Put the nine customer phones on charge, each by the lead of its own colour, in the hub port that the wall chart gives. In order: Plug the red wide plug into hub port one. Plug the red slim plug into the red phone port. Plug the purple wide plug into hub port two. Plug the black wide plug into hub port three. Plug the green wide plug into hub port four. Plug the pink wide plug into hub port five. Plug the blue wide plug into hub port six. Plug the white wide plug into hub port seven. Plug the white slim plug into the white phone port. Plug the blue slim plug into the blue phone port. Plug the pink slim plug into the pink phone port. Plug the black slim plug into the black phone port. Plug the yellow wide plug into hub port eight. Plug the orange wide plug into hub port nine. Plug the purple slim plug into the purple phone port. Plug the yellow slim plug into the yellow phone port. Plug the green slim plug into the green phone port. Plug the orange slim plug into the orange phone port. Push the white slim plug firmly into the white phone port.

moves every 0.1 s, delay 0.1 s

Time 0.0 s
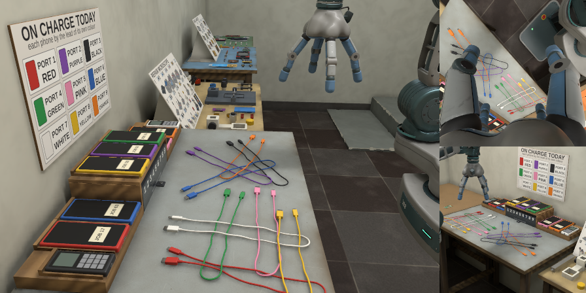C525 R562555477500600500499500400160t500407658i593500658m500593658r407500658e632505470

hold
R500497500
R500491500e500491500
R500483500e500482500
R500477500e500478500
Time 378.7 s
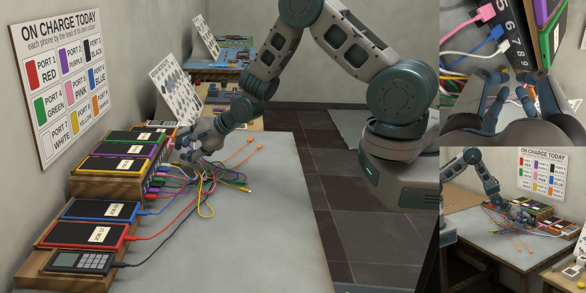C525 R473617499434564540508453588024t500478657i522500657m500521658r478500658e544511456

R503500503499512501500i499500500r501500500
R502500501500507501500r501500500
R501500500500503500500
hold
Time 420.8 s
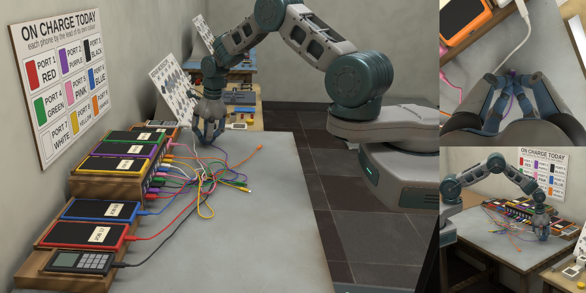C525 R488626538489599509598510515002t500488659i514500658m500509658r492500658e535518491

R500496500
R500491500
R501486498500499500500
R503482488499497500500
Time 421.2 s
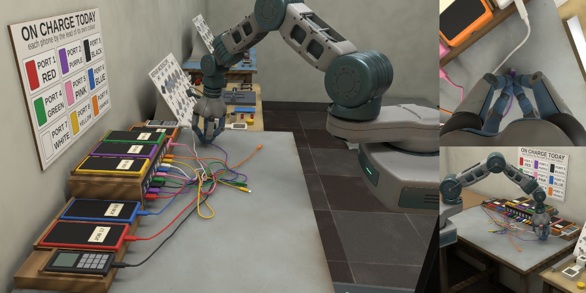C525 R488624538489599508598510515002t500488659i514500658m500509657r492500658e536517491

R504479477499494501500
R504476467499491501500
R502475460498489501500
R499477456497488501500
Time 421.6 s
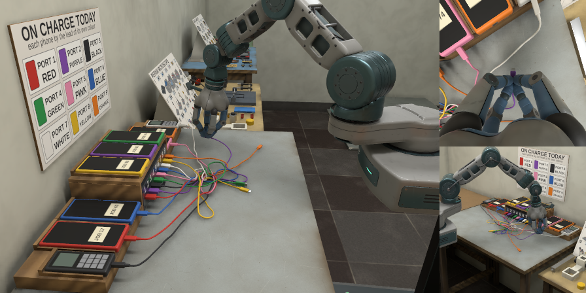C525 R489615529487599507597511523002t500488659i514500658m500509657r492500658e539509484

R495480454497488501500
R493483453498489500500
R491485452498489500500
R489487453497489501500
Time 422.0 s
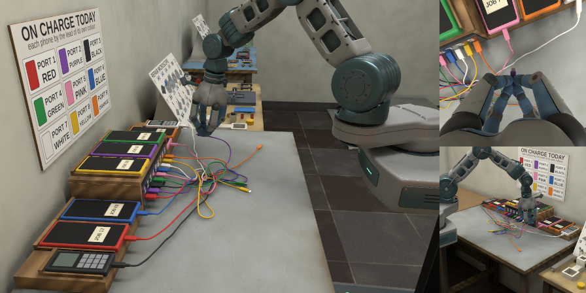C525 R487606510485599501591514539002t500488659i514500658m500509657r492500658e543500472

R487489453497489501500
R483492454498489501500
R479495455498490501500
R475499458497491500500
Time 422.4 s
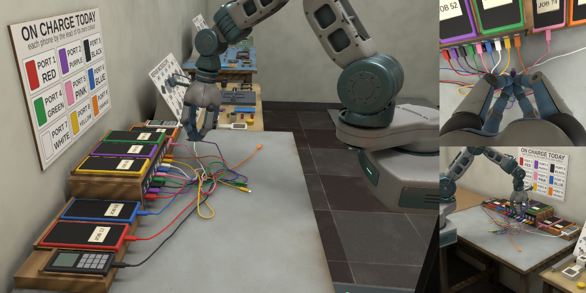C525 R481601489483598496583516553002t500488659i514500658m500509657r492500658e544497461

R473502463498491500500
R476503471499493501500
R482503478499496501500
R490501489499498501500
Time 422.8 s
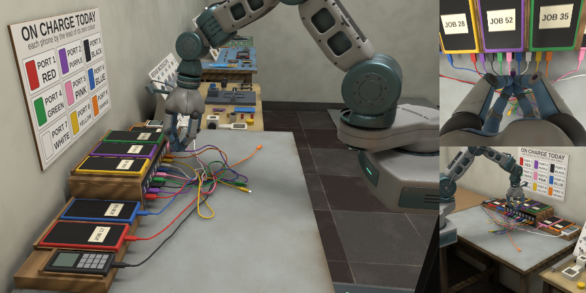C525 R471602473484598491576518563002t500488659i514500658m500509657r492500658e539500456

R497501497499499500500
hold
hold
R494499501503500502500
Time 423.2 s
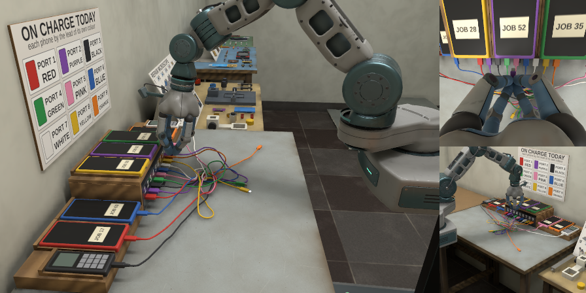C525 R468602470484598490575519564002t500488659i514500658m500509657r492500658e537501456

R488498502506499503500
R488498501505499502500
R491499500503500501500
R495500501
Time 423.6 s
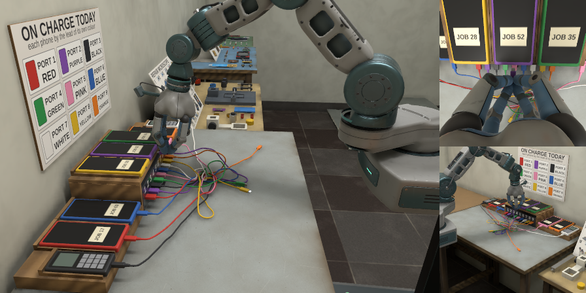C525 R464601470481598495573517566002t500488659i514500658m500509657r492500658e536502454

hold
R498500500
R497500500
hold
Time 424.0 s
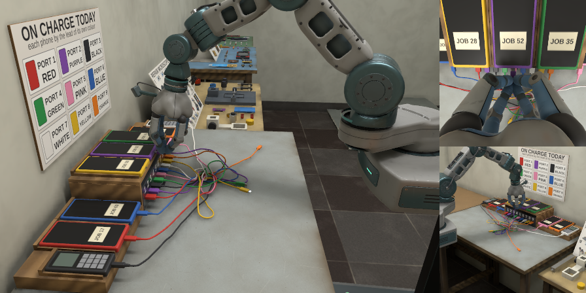C525 R463601471481598496574516565002t500488659i514500658m500509657r492500658e535502454

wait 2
R497500500
hold
R496500501
hold
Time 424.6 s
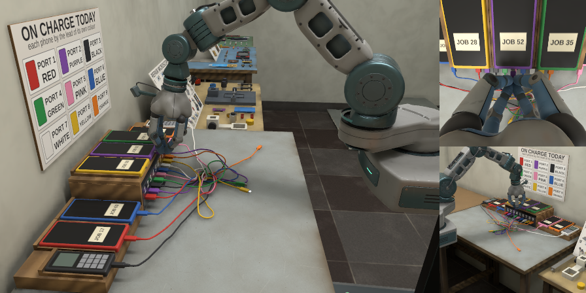C525 R463601471482598496574516565002t500488659i514500658m500509657r492500658e535503454

R496500501
R496500501
R495500501
hold
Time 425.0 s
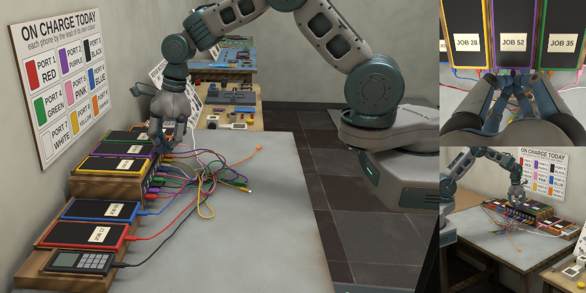C525 R463601471482598496574516566002t500488659i514500658m500509657r492500658e534503454

hold
R496500501500500502500
R496501501500500506500
R496502502501500509500
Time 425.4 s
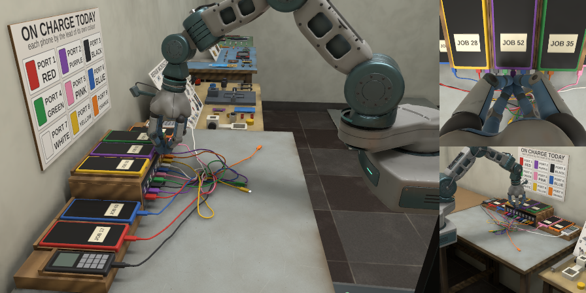C525 R462602471481598496574517566002t500488659i514500658m500509657r492500658e534503454

R495500502501500503500
R494498503500500494500
R493497503499501490500
R494497502499501491500
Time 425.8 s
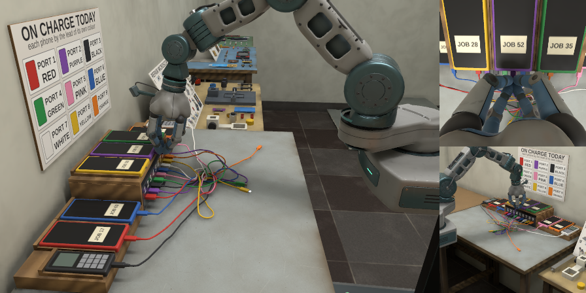C525 R462601471482598496573516566002t500488659i514500658m500509657r492500658e534503454

R496499502500501499500
R498501502501500507500
R498501502501500507500
hold
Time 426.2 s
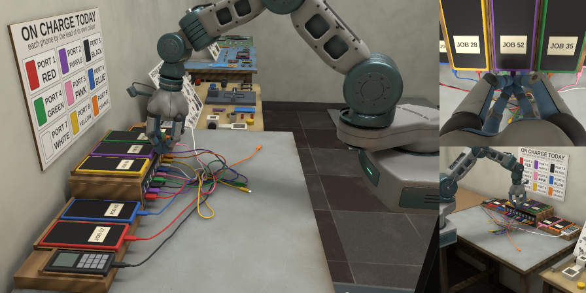C525 R461601471483598496574516566002t500488659i514500658m500509657r492500658e533504455

hold
R500500501
Rm500466472r535500471
Rt500521486i471500480m500475481r526500480
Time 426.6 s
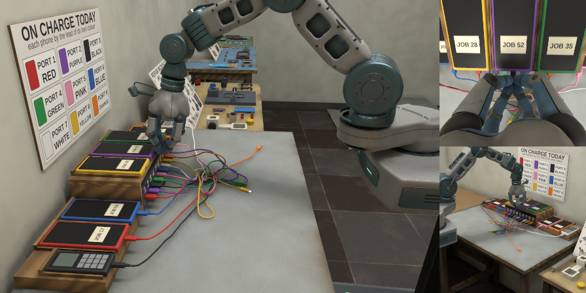C525 R462601471482598496573516566002t500488659i514500658m500509657r492500658e534503455

R501500502t500505494i490500493m500495494r505500493
Rt500494498i504500499m500509500r490500499
Rt500492499i506500499m500513501r488500501
R502497501t500492500i507500500
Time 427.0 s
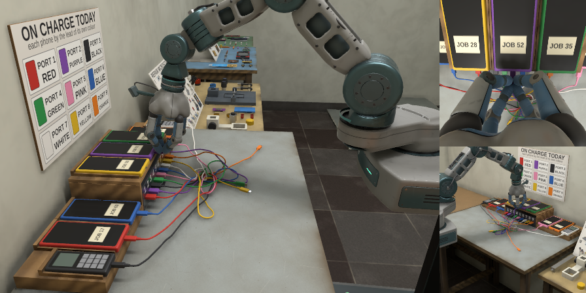C525 R462602471481598496573516566007t500485657i515500657m500511655r488500655e534503455

R503495499t500495501i505500501m500507502
R504492499t500499501i502500501m500502501
R506488499t500501500
R508483500t500501500i499500500
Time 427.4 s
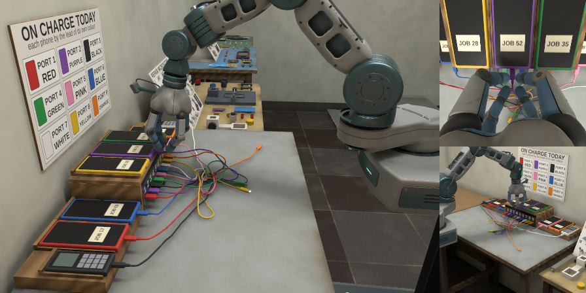C525 R463599471481598496574516566023t500479658i521500658m500521658r480500657e535502454

R509482499
R506488499500500500500
R502496500
hold
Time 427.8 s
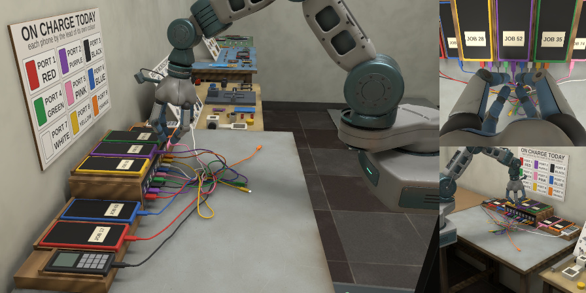C525 R466593471481598496574517566022t500480658i520500658m500520658r480500657e540498453

hold
R509500500502496499500t500497500i503500500m500502500r497500500
R519500499505491498500
R528500498508488497500t500498500
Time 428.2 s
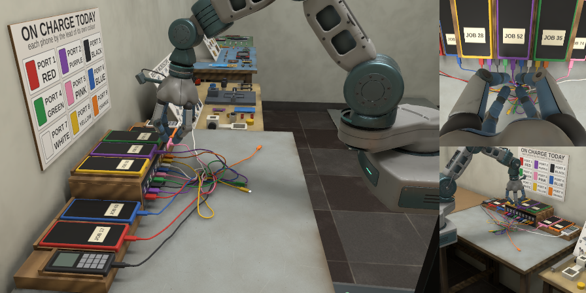C525 R468593471482598498571515569023t500478658i521500658m500521658r479500657e540497452

R532502498509486497500
R534506498509484497500
R535509498510484498500
R535512498510484499500
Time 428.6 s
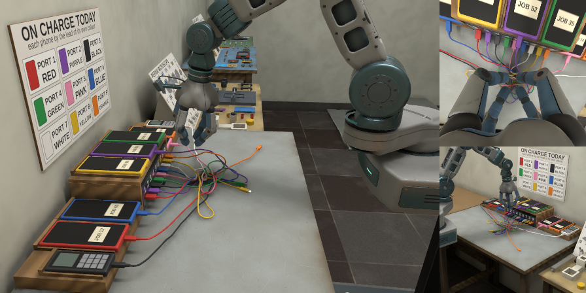C525 R482595470485599507554503584026t500477658i523500658m500522658r477500657e548492446

R535513498510484499500
R535515499510484499500
R534517498510484500500
R534518498510484501500
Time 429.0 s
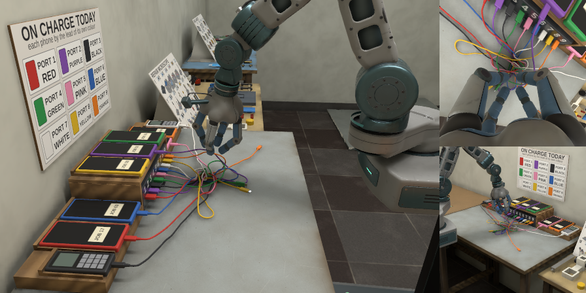C525 R497601470482597517532489594026t500477658i523500658m500522658r477500657e557489440

R534520498510484502500
R533523498509484502500e509502492
R532525499508485502500e504506495
R527522498507488503500e501507499
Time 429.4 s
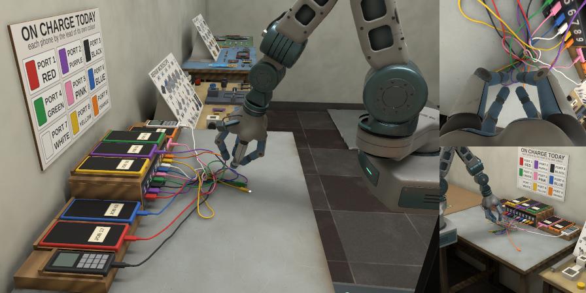C525 R511610470474593525510476597026t500477658i523500658m500522658r477500657e562488437

R520517499505491502500e501506501
R511510500503495501500e499504501
hold
hold
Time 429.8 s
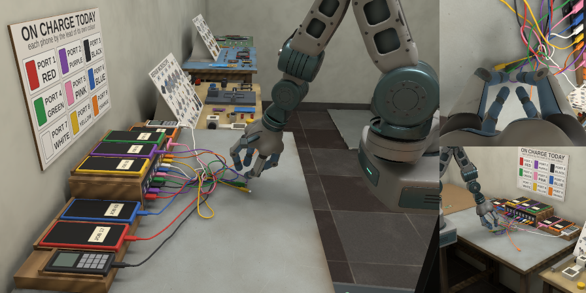C525 R518616469468591528499470595026t500477658i523500658m500522658r477500657e562490437

hold
R495507493500501500500
R490513488500502500500e488512492
R490514488e490513491
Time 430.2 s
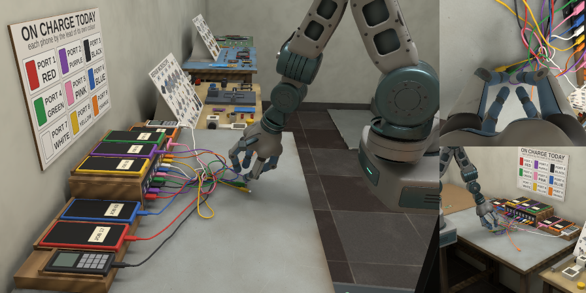C525 R517618467469591528500470595026t500477658i523500658m500522658r477500657e561491437

R494510492500501500500e493510494
R497508496e494508497
R498508498e496506499
R499507499e497506500
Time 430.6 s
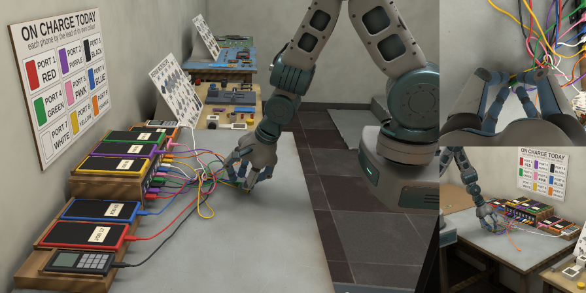C525 R514623464469591529501470595026t500477658i523500658m500522658r477500657e557496434

R500505500e497504501
R500503500
R500501500
hold
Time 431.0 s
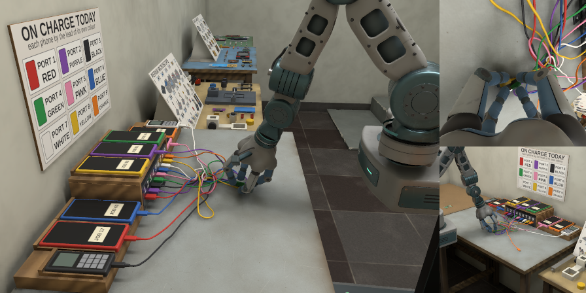C525 R514625464469591529501470595026t500477658i523500658m500522658r477500657e556498434

hold
Rt500505500i495500500m500494500r505500500
hold
Rt500505500i495500500r505500500
Rt500505500i495500500m500494500r505500500
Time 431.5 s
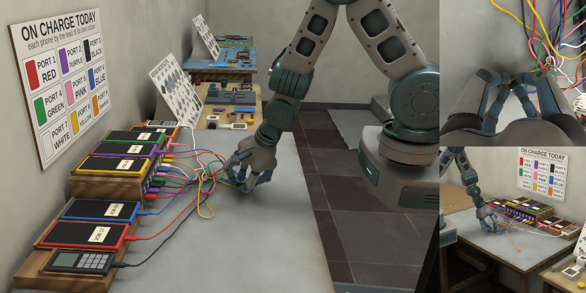C525 R514625464469591529501470595019t500481658i520500658m500519658r480500658e556498434

Rt500505500i495500500m500494500r505500500
Rt500505500i495500500m500494500r505500500
Rt500506500i494500500m500494500r505500500
R500501500t500501500i494500500m500494500r503500500
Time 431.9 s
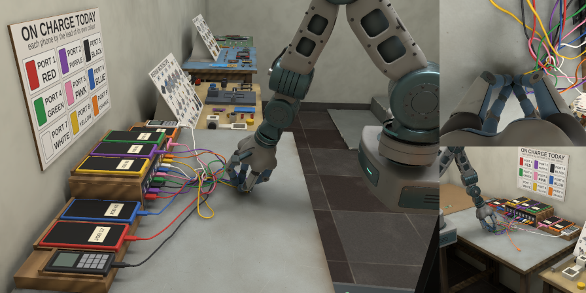C525 R514625464469591529501470595008t500486658i515500658m500513658r486500658e556498434

Ri494500499m500494499r501500499
Ri493500499
Rt500508496i490500494m500490494r511500494
Rt500518491i477500485m500476484r525500486
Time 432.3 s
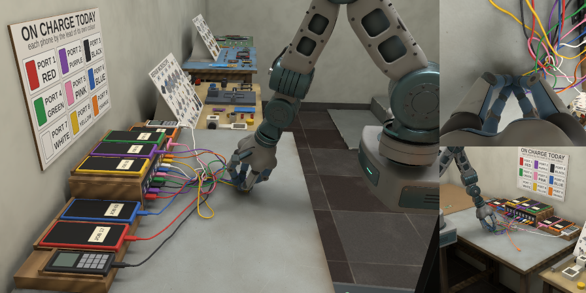C525 R514624464469590529501470595005t500486658i512500659m500510659r486500658e556498434

Rt500526484i466500473m500464473r536500475
R500501500t500527482i464500471m500463470r540500471
Rm500464471
Rr540500470
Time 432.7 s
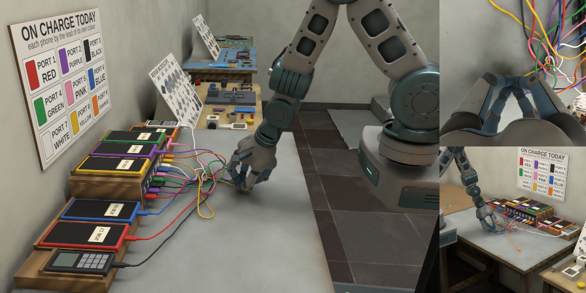C525 R514624464469591529501470595000t500489657i509500657m500507657r485500659e556498434

Rt500523484r541500469
hold
hold
R506499493500504500500
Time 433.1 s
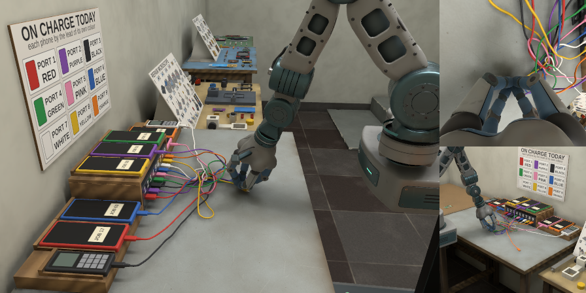C525 R514624464469591529501470595000t500491656i509500657m500507657r484500659e556498434

R511496487500507500500
R514496483500508500500
R514498483500508500500t500518489i471500479m500471479r535500476e514500480
R514499484500508500500t500513493i479500486m500479486r527500484
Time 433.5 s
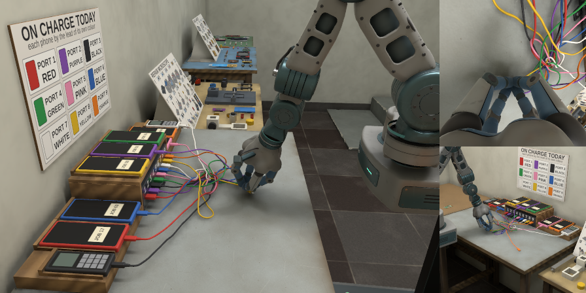C525 R518623460471591531509470595000t500491656i510500657m500507657r484500659e559497429

R515499483500508500500t500510495i483500489m500483489r523500487
R512500484500508499500
R511500487500507499500
R507500491500504500500
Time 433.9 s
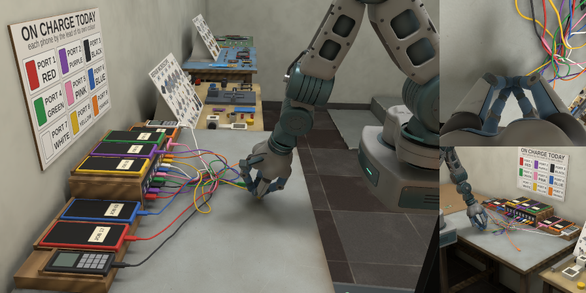C525 R524623453475591534520470593000t500490656i510500657m500508657r484500659e563497421

hold
hold
hold
hold
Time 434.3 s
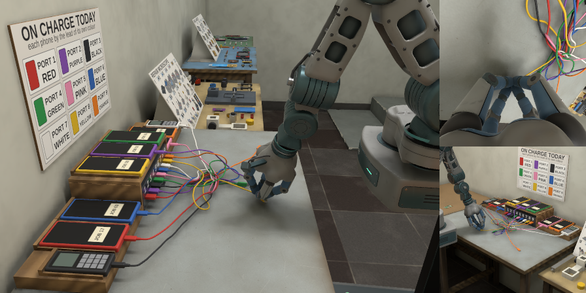C525 R525623451477591535524470593000t500490656i511500657m500508657r484500659e564497419

hold
hold
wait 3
R503499491500505500500
R507499481500510500500
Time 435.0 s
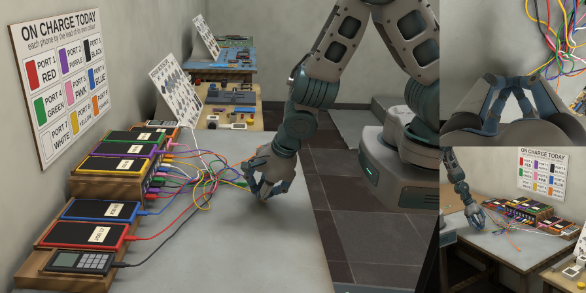C525 R525623450477591535524470592000t500490656i511500657m500508657r484500659e564497419

R508499476501512500500t500512494i480500488m500480488r525500486
R508500476501513499500t500515492i476500485m500477485r528500483
R508500476500513499500t500517490i473500482m500474482r532500480
R508501477500512500500t500519488i470500479m500470478r535500476
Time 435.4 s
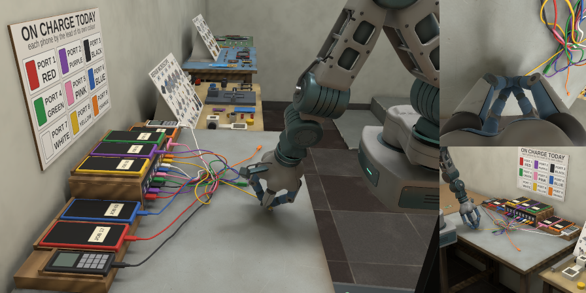C525 R529623441484591539541470586000t500491657i510500657m500508657r484500660e566498411

R508502479500510500500t500521486i467500475m500468475r538500472
R506503483500509500500t500516490i473500482m500474482r531500479
R503502490t500510494i482500489m500483489r523500486
Rt500510495r523500487
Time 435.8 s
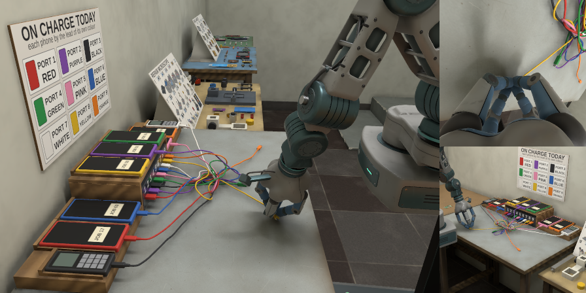C525 R532624433490590541553470579000t500491656i510500657m500507657r484500660e567500404

hold
R501500500
hold
Rt500507495i486500491m500487491r519500489
Rt500497499i498500497m500500497r506500494
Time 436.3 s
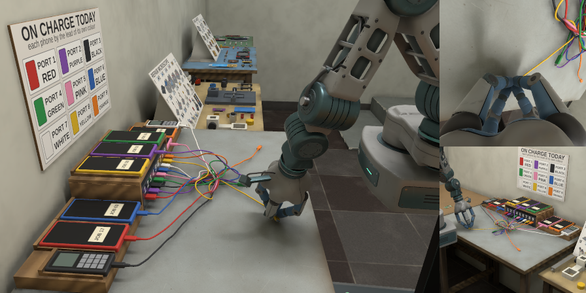C525 R532624432490590541553470579000t500491657i511500657m500507657r484500660e567500404

Rt500488501i510500500m500513500r495500498
Rt500487501i512500500m500515500r492500498
Rt500488501m500513501r490500500
Rt500494501r494500501
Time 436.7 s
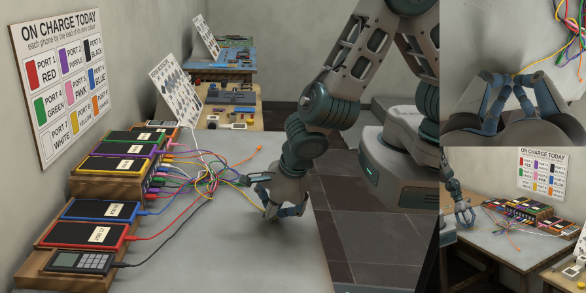C525 R532624432490591541553470579016t500481657i517500657m500516657r482500657e567500404

Rt500499500r498500500
Rt500501500
R500497500
R500493500
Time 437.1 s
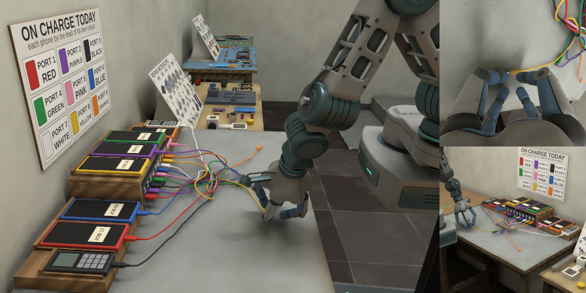C525 R532624432490591541553470579028t500476657i523500657m500523657r477500657e567500404

R500488500
R500485500
R499488500
hold
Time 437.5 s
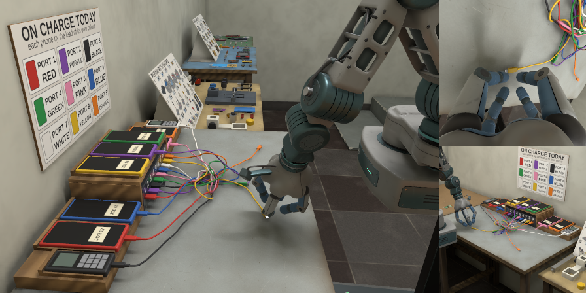C525 R532619432490591541553470579028t500476657i523500657m500523657r477500657e571497404

R500499501
hold
Rt500502500i499500500m500498500r502500500
R500500501499497500500t500504498i495500498m500495498r505500498
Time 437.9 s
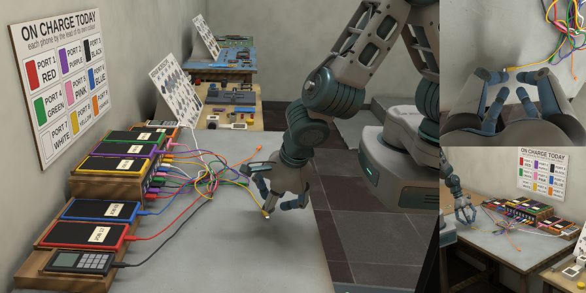C525 R532618432490591541553470579028t500476657i523500657m500523657r477500657e572496405

R499500502498493500500t500501500i500500501m500499500r501500500
R498500503496488500500t500505498i493500497m500493497r507500497
R498500504495485500500t500511495i484500492m500484492r516500492
R498500505495483499500t500501500i498500500m500499500r501500500e508494514
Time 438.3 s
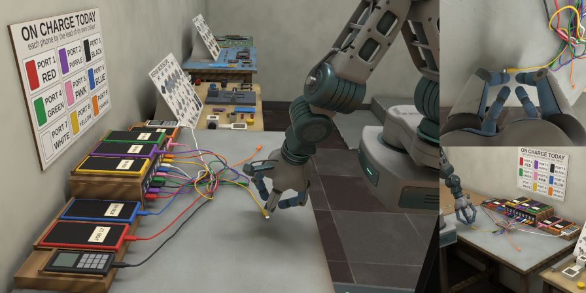C525 R531618433485592536542473587019t500481656i519500656m500519656r481500656e573495407

R498500505495482499500t500504498i493500497m500493497r507500497e510496515
R498500505495482499500t500493504i509500505m500508505r491500505e510496515
R498500505495482499500e507496516
R498500505495483498500e506498515
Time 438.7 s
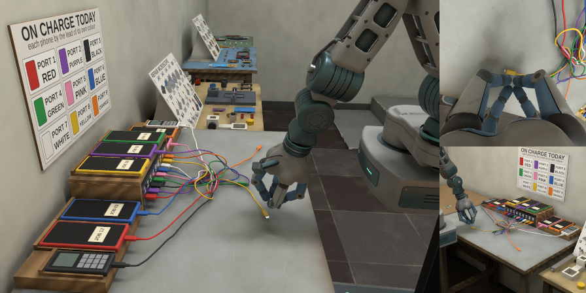C525 R530618435478595524517479596013t500483656i515500655m500515655r485500655e577493413

R497500505495483498500
R498500505495482497500e504500516
R497500506495482497500m500501500
R498500505496482497500
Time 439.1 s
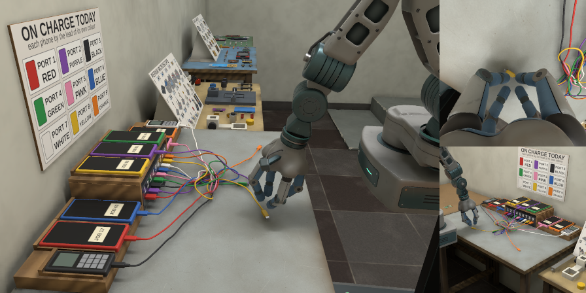C525 R529618436477597512490486599021t500479658i521500657m500520658r480500657e579492420

R497500505496482497500
R497501505496482496500
R497500505496483496500
R497500505496483496500
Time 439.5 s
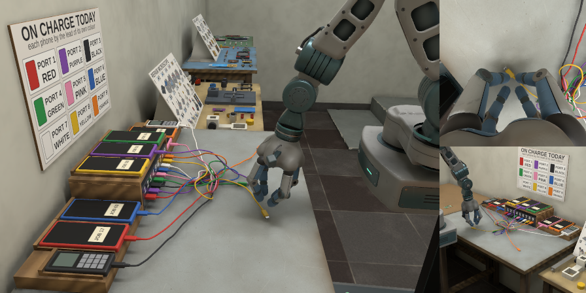C525 R528618438480598500464493593022t500479658i521500657m500520657r480500657e576492426

R497500505497482496500
R497501505497482496500
R497501504498483495500
R497500505498483495500
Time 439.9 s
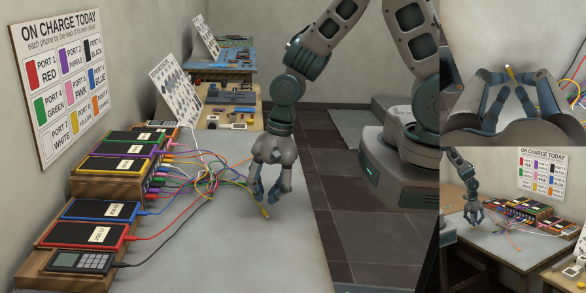C525 R527618440488599492440499580022t500479658i521500657m500520657r480500657e572493430

R496500504498482495500
R497501504498483495500
R497501504499484495500
R497500503500486496500
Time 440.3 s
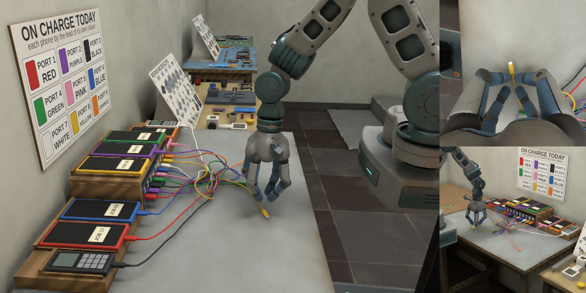C525 R526618442498599487422506562022t500479658i521500657m500520657r480500657e567495433

R498500502500488497500
R499500502500493498500
hold
hold
